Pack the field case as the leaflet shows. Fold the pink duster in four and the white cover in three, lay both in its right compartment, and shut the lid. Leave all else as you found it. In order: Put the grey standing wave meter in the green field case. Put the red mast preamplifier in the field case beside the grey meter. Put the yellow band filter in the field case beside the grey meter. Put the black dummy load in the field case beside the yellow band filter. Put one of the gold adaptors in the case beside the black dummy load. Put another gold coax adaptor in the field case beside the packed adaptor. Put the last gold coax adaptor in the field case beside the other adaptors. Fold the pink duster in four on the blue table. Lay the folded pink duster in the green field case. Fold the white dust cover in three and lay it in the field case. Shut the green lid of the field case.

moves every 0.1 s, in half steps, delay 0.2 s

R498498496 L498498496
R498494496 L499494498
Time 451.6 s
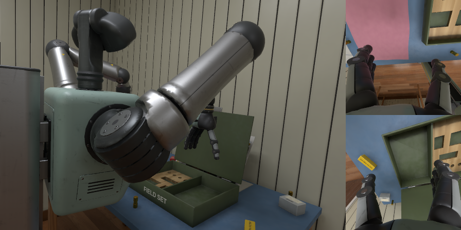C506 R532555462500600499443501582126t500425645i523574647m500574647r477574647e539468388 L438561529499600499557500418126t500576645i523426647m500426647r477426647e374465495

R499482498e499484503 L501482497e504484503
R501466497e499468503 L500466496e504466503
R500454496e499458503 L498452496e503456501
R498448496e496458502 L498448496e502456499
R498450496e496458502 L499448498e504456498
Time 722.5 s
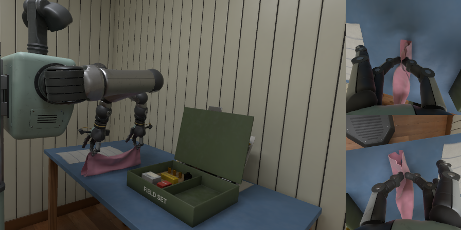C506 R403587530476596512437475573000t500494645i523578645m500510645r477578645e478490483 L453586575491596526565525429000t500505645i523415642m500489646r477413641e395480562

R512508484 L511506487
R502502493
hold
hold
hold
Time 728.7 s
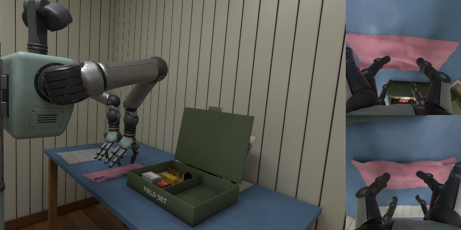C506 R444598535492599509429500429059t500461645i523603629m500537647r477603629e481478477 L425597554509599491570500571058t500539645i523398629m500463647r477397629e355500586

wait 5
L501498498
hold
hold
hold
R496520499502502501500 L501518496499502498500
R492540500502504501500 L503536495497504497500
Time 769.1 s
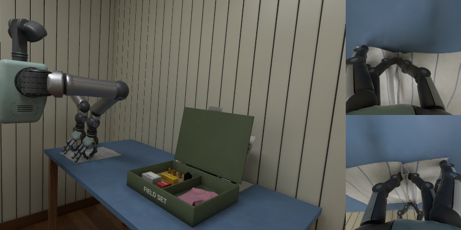C506 R374612590484597518426500433000t500494645i523582643m500508647r477586642e432503532 L341611627484597518574500567000t500493640i523421645m500481644r477416642e308493646

Lt500515503i500487493m500509497r500491495
Lt500534505i500482489m500487502r500487491
Lt500538505i500485490m500480503r500487491
Lt500534503i500488491m500475504r500489491
Lt500531500i500491493m500478502
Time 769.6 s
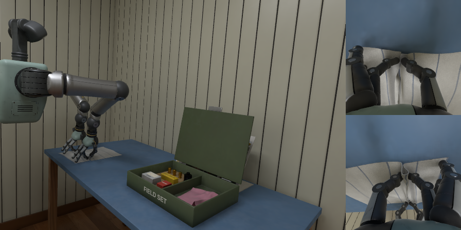C506 R374612590484597518426500433000t500494645i523581643m500508647r477586642e432503532 L341612627484597518574500567019t500515643i523406636m500477644r477405635e308493646

Lt500525499m500482502
Lt500513499m500484501
Lt500501500r500499499
Lt500495501m500490501
Lt500494501
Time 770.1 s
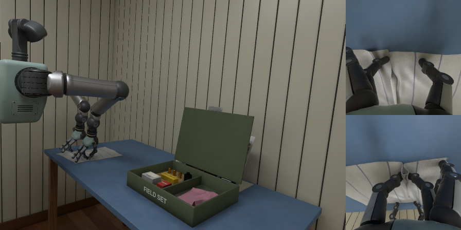C506 R374612590484597518426500433000t500494645i523581643m500508647r477586642e432503532 L341611627484597518574500567068t500545644i523397629m500459646r477398629e308493646

Lm500495502
Lm500496502
Lm500497502
Lm500498502
Lm500499502
Lm500500501
Lm500501501
Lm500501501
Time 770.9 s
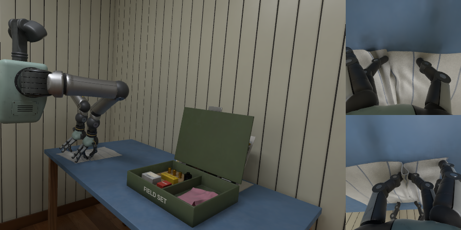C506 R374612590484597518426500433000t500494645i523581643m500508647r477586642e432503532 L341611626483597517574501567061t500539645i523397629m500460647r477398629e308493646

Lm500502501
Lm500502501
Lm500503501
Lm500504501
Lm500504500
Lm500505500
hold
Lm500505500
Lm500506500
hold
hold
Lm500505501
Lm500506501
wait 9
L500496500t500498500
L500490500t500495500m500506500
R501504498501494498500 L494486493501494498500m500505500
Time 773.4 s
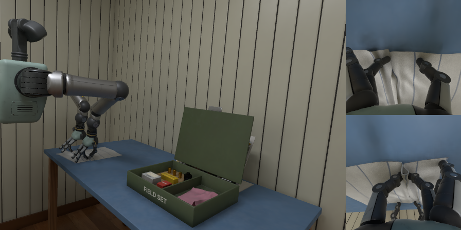C506 R374612590484597518426500433000t500494645i523581643m500508647r477587641e432503532 L341611626483597518574501567055t500539645i523397629m500465647r477398629e308493646

R501504498501490498500 L487486485502488499500t500495500m500504500
R501504498500486500500 L483492478500486500500t500495500
R501504498500484500500 L483498476500484500500t500492498i500501501m500512497r500501501
R501504498502486499500 L487506483500488500500t500499500i500501500m500501500r500499500
R499504498502492499500 L493512490500494500500t500499500
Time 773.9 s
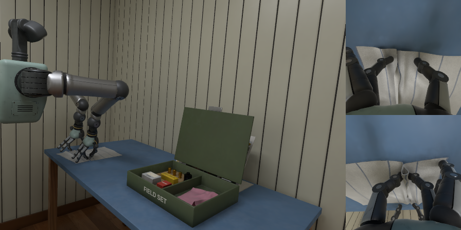C506 R374612590482597516432500426000t500495645i523581643m500508647r477587641e432502532 L338609623482597516567500574041t500531645i523397629m500473646r477398629e306493646

L496512493500496500500i500499499m500495501
R499504498501498498500 L499510498i500498498r500501501
L500506500
Li500496496
Li500496496
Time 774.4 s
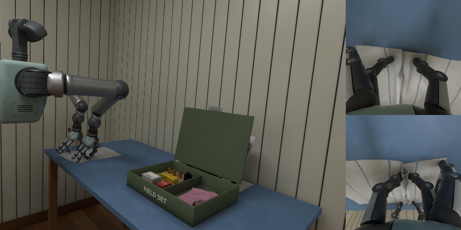C506 R374612590482597516435500424000t500494645i523581643m500508647r477587641e431502532 L337611622482597516564500576041t500531645i523401632m500471646r477397629e307495646

L499502498
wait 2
Lt500504500m500495501
Lt500509500m500490501
Lt500513500m500485501
Lt500509500m500484500
Lt500504500m500485500
Lm500488500
hold
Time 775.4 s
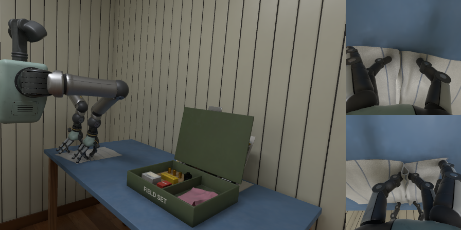C506 R374612590482597515435500424000t500495645i523581643m500508647r477587641e431502532 L337611622482597516564500577061t500541645i523401632m500462646r477397629e307495646

Lt500498500i500496497m500498501
Lt500492500i500498498m500513500r500502502
Lt500485498i500501501m500525497r500505504
Lt500479496i500506505m500534493r500507506
Lt500484497i500506505m500523495r500506505
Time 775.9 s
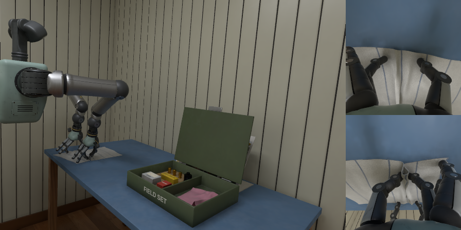C506 R374612590482597515435500424000t500494645i523581643m500508647r477587641e431502532 L337611621482597515564500577059t500537645i523400631m500460646r477398630e307495646

Lt500505501i500496497m500490503r500496496
Lt500514503m500479506
Lt500519502m500477504
Lt500517501m500484501
Lt500513500m500486501
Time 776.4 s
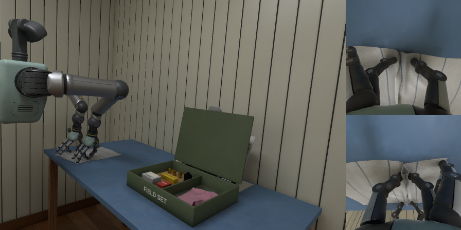C506 R374612590482597515435500424000t500494645i523581643m500508647r477587641e431502532 L337612621482597516565499576040t500531644i523399631m500473646r477399631e307495646

Lt500504500m500488501
Lt500499500m500490501
Lm500491501
hold
hold
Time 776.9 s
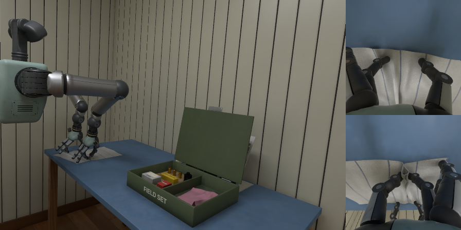C506 R374612590482597515435500424000t500494645i523581643m500508647r477587641e431502532 L337611622482597516564500576064t500542645i523398629m500460646r477398629e307495646

L498494499t500499500
L497488497
R499504498500496500500 L498488494500498500500m500501500
R499504498502494499500 L500492492500496500500m500505500
R499504498502494499500 L497496490500496500500m500506500
L497498490500496500500
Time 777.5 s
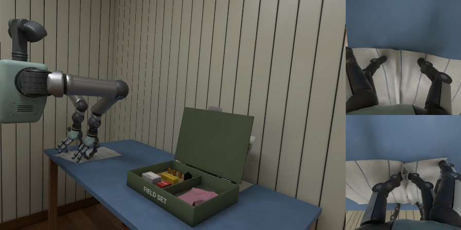C506 R374612590482597515436500423000t500495645i523581643m500508647r477587641e431502532 L337610621482597515564500577067t500541645i523398629m500456647r477398629e307494646

hold
R501504496502498499500 L499502496
L499506498
L499508498
L499508498
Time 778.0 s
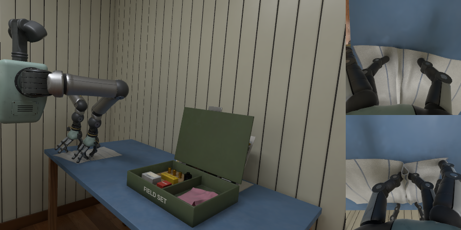C506 R374612590481597515438500421000t500494645i523581643m500508647r477587641e431502532 L336610620481597515562500579063t500541645i523398629m500461647r477398629e307495646

L499508498
R499504498 L499506498
hold
hold
hold
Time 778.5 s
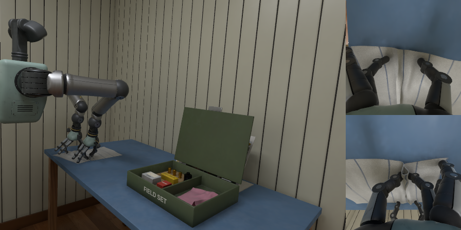C506 R374612590481597515438500421000t500494645i523581643m500508647r477587641e431502532 L336612620481597514562501578062t500541645i523398629m500461646r477398629e307495646

Lt500499500
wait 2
Rt500529481m500458469
Rt500524486i500496502m500465478r500501499
Rt500520489m500470483
Rt500518491m500474486
Rt500516492m500477488 Lt500498501
Rt500514493i500497502m500479490 Lm500500501
Rt500513494m500480491r500505497
Rt500512495m500482492
Lt500499500
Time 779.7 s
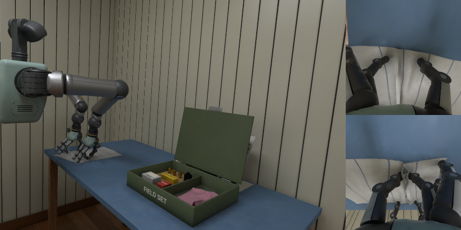C506 R374611590481597515438500421000t500494646i523580644m500509648r477584643e431502532 L336611620481597515562500578062t500541645i523398629m500461647r477398629e307495646

Rt500511495i500497501m500483492
Rm500483493
Rm500484493
Lt500499499m500501501
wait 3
Rt500510495 Lt500501500
hold
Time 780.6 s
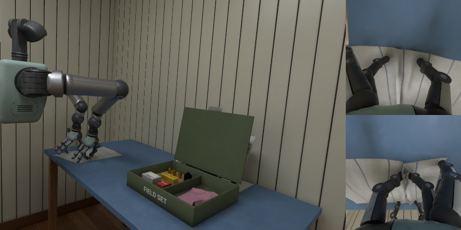C506 R374611590481597515438500421000t500494646i523580644m500509648r477588640e431502532 L336611620481597514562501578061t500540645i523398629m500461647r477398629e307495646

hold
hold
hold
hold
hold
hold
Lt500501501
hold
hold
Lt500502500m500499500
hold
hold
hold
hold
hold
hold
hold
hold
hold
hold
Lm500499501
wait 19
Lm500499502
Lt500501500
hold
Lm500499501
L499506498t500499500
hold
hold
hold
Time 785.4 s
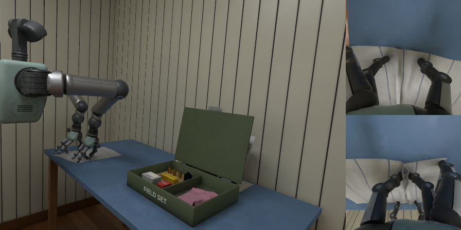C506 R374611590481597515438500421000t500494646i523580644m500509648r477588640e431502532 L336611620481597514562501578062t500541645i523398629m500461647r477398629e307495646

Lm500498500
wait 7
Rt500513494i500499501m500480491r500501499
Rt500522488i500502499m500467481r500503498
Rt500531479m500455466
Rt500532478i500499500m500454464r500502498
Ri500497501
Ri500496502m500455465r500499500
Rr500495503
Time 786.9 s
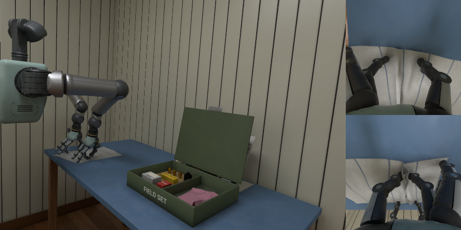C506 R374612590481597515438500421000t500495645i523582643m500508647r477589640e431502532 L336611620481597514562501578062t500541645i523398629m500461647r477398629e307495646

Rr500493504
Rr500493504
hold
Ri500496502r500497501
Lm500499501
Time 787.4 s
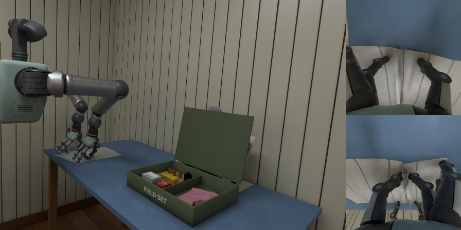C506 R374612590481597515438500421000t500495645i523582643m500508647r477582643e431502532 L336611620481597514562501578062t500541645i523398629m500461647r477398629e307495646

Rr500498501
Rr500497501
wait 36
R499490498 L501492498e507490496
R498478499 L501480498
R496470499t500530480m500457468e498476501 L501470496m500501500
R495470497t500525485i500496502m500464476r500498501 L501470496m500501499
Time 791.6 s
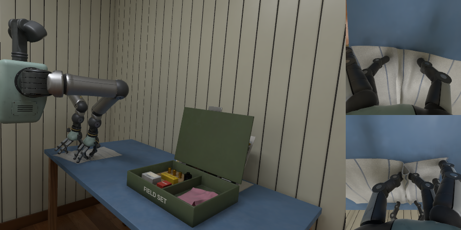C506 R374610590481597515438500421000t500495645i523579644m500508647r477577645e432501532 L337610620481597514562500578063t500541645i523398629m500460647r477398629e308493646

R498480499t500519490i500495502m500471484r500496502 L499480496
R499492498t500517492i500497501m500475487r500498501 L499492498
Ri500501500
Rt500517491r500502499
Ri500502499
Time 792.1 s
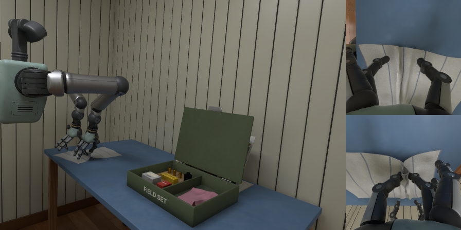C506 R374606590481597515438500421000t500494646i523574646m500509647r477574646e431497532 L337606619481597515562500579062t500541645i523398629m500461646r477398629e307491646

Rr500502499
hold
Ri500501500
Rr500501500
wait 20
R499504498 L498504499t500499500m500501500
R501508498 L498508499t500495500m500505500
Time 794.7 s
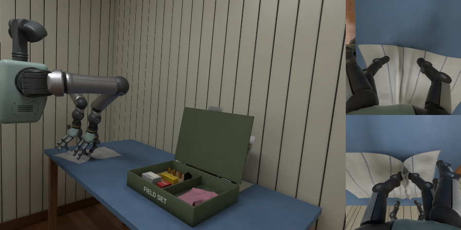C506 R374606590481597515438500421000t500494646i523577646m500509648r477578645e431497532 L337606619481597515562500578062t500541645i523398629m500461646r477398629e307491646

R501510498 L498510499t500492500m500508500
R501508498 L499508498t500489500m500511500
R501510496 L499508498t500496499i500501501m500506499r500500501
R501508496 L498508499t500485496i500504504m500522494r500503503
R499504498 L498506499t500498500i500500499m500501500r500500501
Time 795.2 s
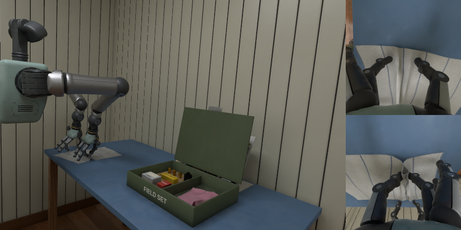C506 R374608590481597515438500421000t500494646i523577646m500509648r477578645e432499532 L336608619481597515562500578044t500532645i523398629m500470646r477397629e307493646

Lt500496500i500499499m500504500
Lt500502502m500493503r500499499
Lt500501501r500499499
hold
hold
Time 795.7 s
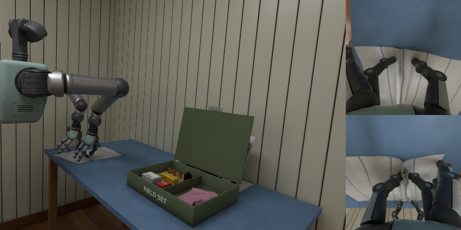C506 R374609590481597515438500421000t500494646i523577646m500509648r477578645e432500532 L336609620481597515562500578035t500528645i523397629m500475646r477399631e307493646

R499494498 L499502498
R499490498 L499506498
R499494498 L499508498
R499502496 L499508498
R499508496 L499506498
R499508498 L499506498
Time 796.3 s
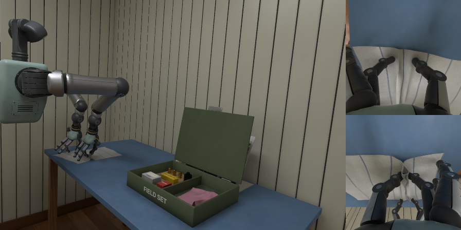C506 R374608590481597515438500421000t500494646i523577646m500509648r477578645e432499532 L336611620481597515562500579037t500528645i523397629m500474647r477399630e307495646

hold
hold
Lm500499500
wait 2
Rt500514493m500479490 Lt500497500m500503500
Rt500512495m500482492 Lt500496500m500504500
Rt500510495m500485493
Rt500509496m500486494 Lt500495500m500504500
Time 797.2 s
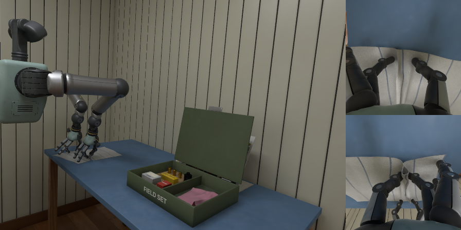C506 R374610590481597515438500421000t500494646i523577646m500509648r477578645e432500532 L336611620481597515562500578036t500528645i523397629m500473646r477399630e308495646

Ri500501499m500487495r500501499 Lm500504500
Rt500508496i500503498m500488495r500502499 Lt500495500
Rt500508497i500505498m500489496r500504498 Lt500495500m500504501
Rt500507497i500506497r500505497 Lt500495500m500504501
Ri500505497m500490496r500506497 Lt500495500m500504501
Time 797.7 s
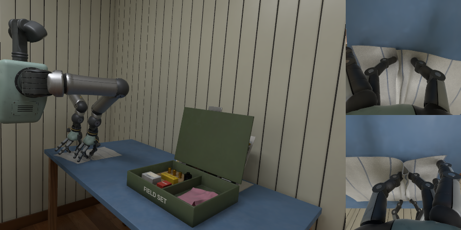C506 R374610590481597515438500421000t500494646i523579644m500510648r477579645e432500532 L337611620482597515562499579029t500526645i523397629m500478646r477399630e308495646

Ri500504498r500505497 Lt500494500m500505500
Ri500504498r500505498 Lm500505500
Ri500503498r500504498 Lt500494500m500506500
Ri500502498 Lt500494500m500505500
Rt500507497i500502499 Lt500494500m500506500
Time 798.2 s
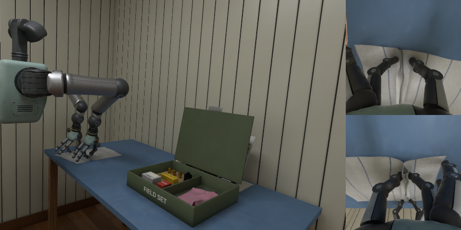C506 R374610590481597515438500421000t500493646i523586641m500510648r477587641e432500532 L337611620482597515562499579019t500521645i523397629m500484647r477399630e308495646

Ri500502499r500501499 Lt500493500m500506500
Ri500502499r500501499 Lt500493499m500506499
Lt500493499m500506499
Rm500491496r500501499 Lt500492499m500506500
Lm500505500
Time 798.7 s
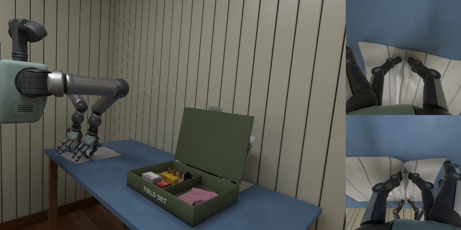C506 R374610590481597515438500421000t500493646i523589639m500510648r477589639e432500532 L337611620482597516562499579008t500517646i523397629m500491647r477399630e308495646

Lt500493499m500505500
Rr500501500 Lt500493499m500506499
Lm500506499
Lt500494498m500506497r500499499
Lt500491496i500504504m500512494r500501501
Lt500488495i500506505m500515493r500505504
Li500506505r500508506
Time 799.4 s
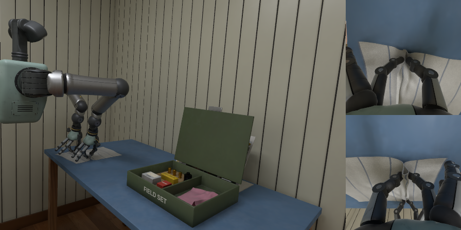C506 R374610590481597515438500421000t500494646i523590639m500510648r477590639e432500532 L337611620482597515562499579001t500514646i523398629m500495648r477399631e308495646

Li500506505r500507506
Li500506505r500507505
Li500507505r500507504
Lr500506504
Lr500506504
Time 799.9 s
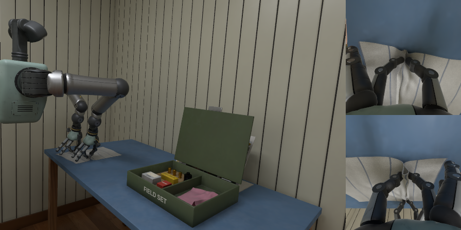C506 R374610590481597515438500421000t500494646i523590639m500510648r477590639e432500532 L337611620482597515562499578001t500513646i523406637m500495647r477409638e308495646

Li500504502r500507504
Li500505503r500504502
Li500505503
Li500505503r500503501
hold
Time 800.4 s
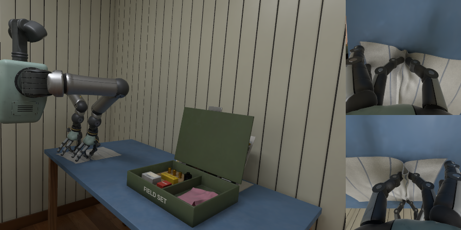C506 R374610590481597515438500421000t500494646i523590639m500510648r477590639e432500532 L337611620482597515562500578001t500513646i523414641m500495647r477416643e308495646

Li500502501r500504502
Lr500505502
hold
Li500501500
hold
Li500501500
Li500502501
Li500503501
hold
R499502498t500510496i500501500m500485494 Lt500482492i500498499m500525486r500499500
R499510498t500515493i500498501m500478489r500498501 L497504497t500472485i500495498m500538473r500498499
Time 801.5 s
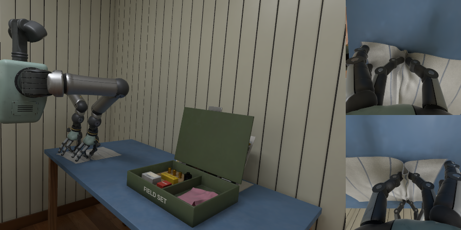C506 R374610590481597515438500421000t500494646i523590639m500510648r477590639e432500532 L337611620481597515562500578000t500513646i523422645m500495647r477419644e307495646

R499510498t500517491i500494503m500474486r500496502 L497502497t500467480i500497499m500544464r500500501
R499504498t500517491i500494503r500494503 L498502499i500501500r500502501
Ri500493504m500474486r500493504 Lr500503502
R499500498r500493504 Li500503501r500502501
R499494498i500494503r500494503 L499498498r500503501
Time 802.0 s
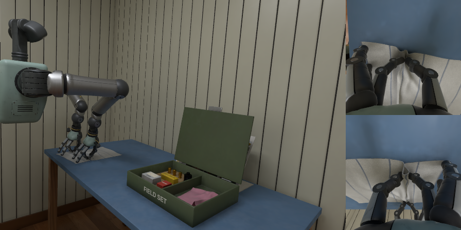C506 R374611590481597515438500421000t500494646i523584642m500509648r477584642e431501532 L336611620481597515562500578000t500512645i523420644m500496647r477419644e307495646

R498484499 L499488498r500502501
R498476501 L499480498r500502501
R498474501r500499501 L499474498t500470482i500501501m500541468r500502501
R498474499 L499472498t500475486i500504502m500535476r500503501
R497474497 L499474496t500480491i500505502m500527484r500504501
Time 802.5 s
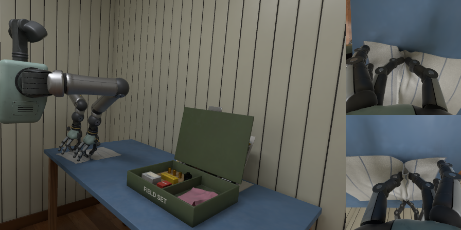C506 R374607590481597515438501421000t500494646i523578645m500509648r477579645e432499532 L336607620481597515562500578000t500512645i523422645m500496647r477421645e306492646

R498476499r500499500 L501474496t500483492i500503501m500524487
R498476501 L501474498i500500499r500501500
R498480499 L501482498i500498499r500498499
L499492498
Li500498500
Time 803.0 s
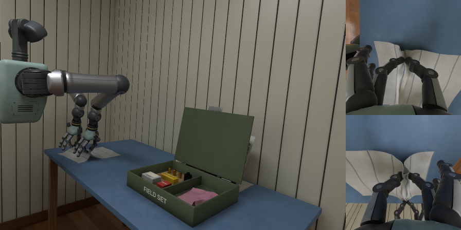C506 R374601590481597515438501421000t500494646i523578645m500509648r477577645e432495531 L337601619481597515562500579000t500512645i523425646m500496647r477425646e305488646

hold
Li500499500r500499500
hold
R502488499 L500488500
R505470503 L503470503e497476497
R507450509 L506448507
R507434510e496454495 L509432510e486450494
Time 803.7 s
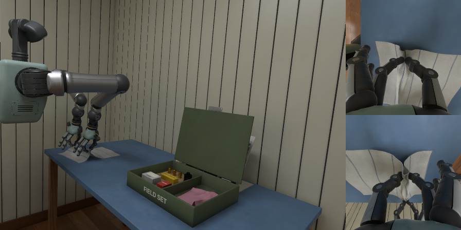C506 R374599591481597515438500421000t500494646i523578645m500509648r477578645e432493530 L337599620481597515562500579000t500512645i523422645m500496647r477423645e304486646

R510422512 L511424511e489430484
R512418513 L512420513e485430483
R512420513 L512420513e484432480
R512418513 L512418513e483430476
R511418511500502500500 L514418513500502500500e484436473
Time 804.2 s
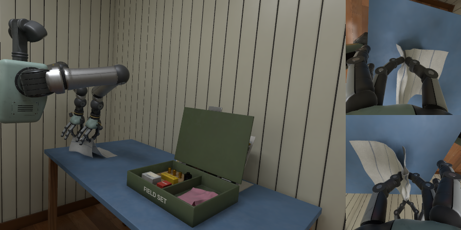C506 R377581594481597515438501421000t500494646i523578645m500509648r477578645e432480527 L340581623481597515562500579000t500512645i523422645m500496647r477423645e300468642

R512420507500506500500 L518420514500506500500
R514424498500512500500 L527424515500512500500
R515430487498520501500 L539428514501522502500e506474484
R514440475498530501500 L551438511502530501500
R514450467500538500500 L561450510502538499500
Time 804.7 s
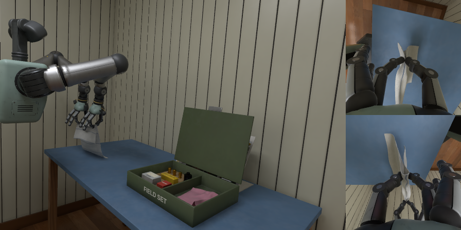C506 R381559596482597517433501426000t500494646i523578645m500509648r477578645e431469521 L345559628483597516567500574000t500512645i523422645m500496647r477423645e296455637

R510462462500542500500 L566462504500542500500
R508472462500544500500t500519490m500472485 L568470499500542500500t500481491m500526484
R505476465500544500500t500521488m500467481e503484474 L568476498502544499500t500482492m500525486
R503478468500542500500t500524485m500464477 L569478495502544499500t500483492m500524486
R500478471500542500500t500527483m500460473 L571478493499544498500
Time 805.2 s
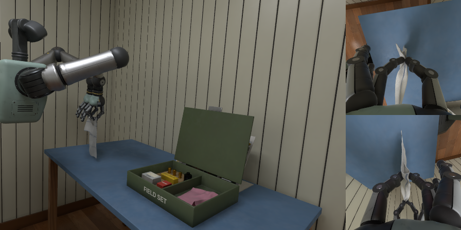C506 R384548588490597522410500456000t500494646i523578645m500509648r477578645e434464512 L363548630489597521589500545000t500512645i523422645m500496647r477423645e305450630

R501478473498544501500t500526484i500499501m500461474 L570478491499544498500
R500480477498544501500t500523486i500498501m500465478r500499500 L570478489501544498500e539490468
R498480480500542500500t500518491i500497501m500473486r500497501e483466490 L570478484502542499500e540490466
R500478484500542500500t500517491i500498500m500474486r500499501e476456490 L569478481502542499500e539494468
R500476485500544500500t500518490i500501500m500472485e481466497 L569478479499544498500e537496469
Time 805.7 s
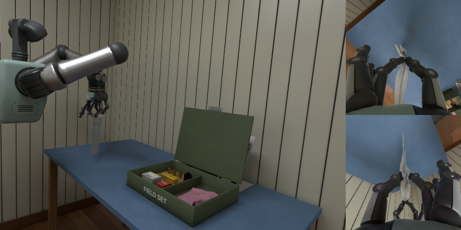C506 R385543581499597524400500495000t500495646i523577645m500509647r477577645e432458508 L383543628499597524600500505000t500513646i523422645m500496647r477423645e316448622

R499478488500544500500t500517491m500474486r500501500e479470500 L570476476499544498500
R500478494500544500500e471460500 L570476476499544498500m500523487
R501478496500544500500r500501499e472464504 L569478472501544498500
R501476498500544500500e468462503 L568478468501544498500
R504478501500542500500e468464503 L565478465500542500500
